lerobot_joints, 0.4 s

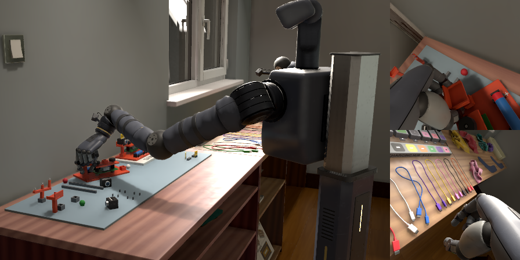R joints 64 66 -45 93 47 -92 49, 572 -498 211, -4 -8 -100, 81 -59 1, 13, tips 15 27 124, 15 66 126, 7 44 74, -10 40 66, -22 39 60. L joints 56 22 -25 53 -4 -102 89, 662 433 50, 3 1 -100, 3 -100 -1, 9, tips 14 -31 122, 15 -65 124, 6 -45 63, -10 -43 56, -22 -41 51. Torso joints 608. Base. Camera -815 1218 551, 73 -65 -21, -66 -75 2
{"right_j1.pos": 64.2, "right_j2.pos": 65.9, "right_j3.pos": -45.2, "right_j4.pos": 93.1, "right_j5.pos": 46.7, "right_j6.pos": -91.8, "right_j7.pos": 48.6, "right_grip.pos": 13, "right_thumb_x.pos": 14.8, "right_thumb_y.pos": 27.4, "right_thumb_z.pos": 124.5, "right_index_x.pos": 15.1, "right_index_y.pos": 66.2, "right_index_z.pos": 125.8, "right_middle_x.pos": 6.6, "right_middle_y.pos": 43.6, "right_middle_z.pos": 73.9, "right_ring_x.pos": -10.1, "right_ring_y.pos": 40.3, "right_ring_z.pos": 65.8, "right_little_x.pos": -21.5, "right_little_y.pos": 38.7, "right_little_z.pos": 59.8, "left_j1.pos": 56.4, "left_j2.pos": 22.3, "left_j3.pos": -25.3, "left_j4.pos": 52.8, "left_j5.pos": -4.4, "left_j6.pos": -102.4, "left_j7.pos": 88.6, "left_grip.pos": 10, "left_thumb_x.pos": 13.9, "left_thumb_y.pos": -30.8, "left_thumb_z.pos": 122.2, "left_index_x.pos": 15.4, "left_index_y.pos": -64.8, "left_index_z.pos": 123.8, "left_middle_x.pos": 6.4, "left_middle_y.pos": -45.5, "left_middle_z.pos": 62.8, "left_ring_x.pos": -10.2, "left_ring_y.pos": -42.7, "left_ring_z.pos": 56.1, "left_little_x.pos": -21.8, "left_little_y.pos": -41.4, "left_little_z.pos": 50.7, "t1.pos": 607.9, "forward.pos": 0.0, "left.pos": 0.0, "turn_left.pos": 0.0}

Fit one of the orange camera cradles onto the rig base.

{"right_j1.pos": 64.1, "right_j2.pos": 66.0, "right_j3.pos": -45.2, "right_j4.pos": 93.1, "right_j5.pos": 46.7, "right_j6.pos": -91.7, "right_j7.pos": 48.6, "right_grip.pos": 12, "right_thumb_x.pos": 14.7, "right_thumb_y.pos": 27.2, "right_thumb_z.pos": 124.4, "right_index_x.pos": 15.1, "right_index_y.pos": 66.4, "right_index_z.pos": 125.8, "right_middle_x.pos": 6.5, "right_middle_y.pos": 43.5, "right_middle_z.pos": 73.8, "right_ring_x.pos": -10.2, "right_ring_y.pos": 40.3, "right_ring_z.pos": 65.8, "right_little_x.pos": -21.3, "right_little_y.pos": 38.6, "right_little_z.pos": 59.8, "left_j1.pos": 56.2, "left_j2.pos": 22.8, "left_j3.pos": -25.0, "left_j4.pos": 55.1, "left_j5.pos": -4.3, "left_j6.pos": -104.3, "left_j7.pos": 88.0, "left_grip.pos": 31, "left_thumb_x.pos": 14.8, "left_thumb_y.pos": -13.3, "left_thumb_z.pos": 124.2, "left_index_x.pos": 15.5, "left_index_y.pos": -79.0, "left_index_z.pos": 124.8, "left_middle_x.pos": 6.4, "left_middle_y.pos": -43.5, "left_middle_z.pos": 69.8, "left_ring_x.pos": -10.2, "left_ring_y.pos": -40.7, "left_ring_z.pos": 62.1, "left_little_x.pos": -21.8, "left_little_y.pos": -40.4, "left_little_z.pos": 53.7, "t1.pos": 608.1, "forward.pos": -0.1, "left.pos": 0.0, "turn_left.pos": 0.0}
